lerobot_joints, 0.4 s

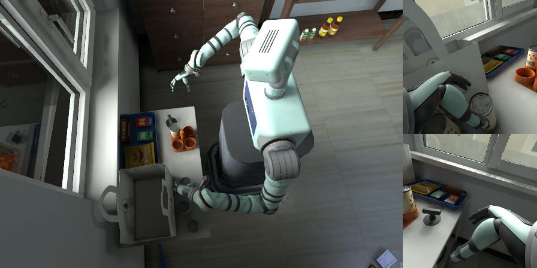R joints -15 68 -12 119 57 -31 59, 361 -328 110, 8 49 -87, 99 -15 0, 75, tips 12 -4 105, 18 83 106, 3 83 106. L joints 1 19 2 125 69 -93 42, 392 201 141, -6 -44 -90, -99 14 0, 74, tips 13 4 104, 18 -83 105, 3 -83 105. Torso joints 256. Base. Camera 341 417 1277, -5 -37 -93, -99 13 0
{"right_j1.pos": -15.1, "right_j2.pos": 68.3, "right_j3.pos": -12.0, "right_j4.pos": 119.3, "right_j5.pos": 57.1, "right_j6.pos": -30.6, "right_j7.pos": 58.9, "right_grip.pos": 93, "right_thumb_x.pos": 12.4, "right_thumb_y.pos": -4.5, "right_thumb_z.pos": 104.9, "right_index_x.pos": 17.9, "right_index_y.pos": 82.9, "right_index_z.pos": 105.6, "right_middle_x.pos": 2.9, "right_middle_y.pos": 82.7, "right_middle_z.pos": 105.6, "left_j1.pos": 0.6, "left_j2.pos": 19.1, "left_j3.pos": 2.3, "left_j4.pos": 124.6, "left_j5.pos": 69.2, "left_j6.pos": -92.6, "left_j7.pos": 41.5, "left_grip.pos": 92, "left_thumb_x.pos": 12.8, "left_thumb_y.pos": 3.8, "left_thumb_z.pos": 104.1, "left_index_x.pos": 17.7, "left_index_y.pos": -82.6, "left_index_z.pos": 105.3, "left_middle_x.pos": 3.5, "left_middle_y.pos": -82.6, "left_middle_z.pos": 105.2, "t1.pos": 256.1, "forward.pos": 0.0, "left.pos": 0.0, "turn_left.pos": 0.0}

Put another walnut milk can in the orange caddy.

{"right_j1.pos": -15.0, "right_j2.pos": 68.2, "right_j3.pos": -12.1, "right_j4.pos": 119.3, "right_j5.pos": 57.1, "right_j6.pos": -30.6, "right_j7.pos": 58.9, "right_grip.pos": 94, "right_thumb_x.pos": 12.5, "right_thumb_y.pos": -5.0, "right_thumb_z.pos": 104.8, "right_index_x.pos": 17.9, "right_index_y.pos": 83.0, "right_index_z.pos": 105.6, "right_middle_x.pos": 2.9, "right_middle_y.pos": 83.3, "right_middle_z.pos": 105.6, "left_j1.pos": -1.8, "left_j2.pos": 15.0, "left_j3.pos": 0.9, "left_j4.pos": 119.7, "left_j5.pos": 63.8, "left_j6.pos": -85.9, "left_j7.pos": 33.2, "left_grip.pos": 92, "left_thumb_x.pos": 12.9, "left_thumb_y.pos": 3.9, "left_thumb_z.pos": 104.1, "left_index_x.pos": 17.7, "left_index_y.pos": -82.6, "left_index_z.pos": 104.8, "left_middle_x.pos": 3.5, "left_middle_y.pos": -82.2, "left_middle_z.pos": 105.2, "t1.pos": 256.7, "forward.pos": 0.0, "left.pos": 0.1, "turn_left.pos": 0.0}
